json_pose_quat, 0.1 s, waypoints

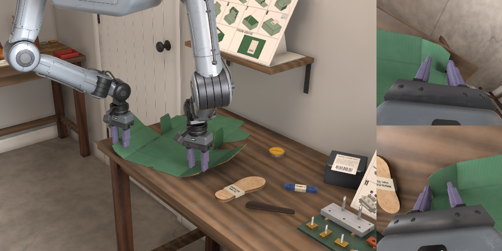R 214 -167 41, 0 -4 -100, 1 100 -4, 41. L 216 172 41, 0 3 -100, 0 100 3, 40. Base. Camera -1021 -898 850, 77 48 -42, 53 -85 0
{"right": {"position": [0.214, -0.167, 0.041], "rotation": [0.000, 0.004, 1.000, -0.019], "gripper": 0.041}, "left": {"position": [0.216, 0.172, 0.041], "rotation": [0.001, 0.002, 1.000, 0.017], "gripper": 0.040}, "base": [0.000, 0.000, 0.000]}

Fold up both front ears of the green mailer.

{"right": {"position": [0.213, -0.175, 0.026], "rotation": [0.000, 0.004, 1.000, 0.030], "gripper": 0.040}, "left": {"position": [0.216, 0.179, 0.026], "rotation": [0.001, 0.002, 0.999, -0.032]}}
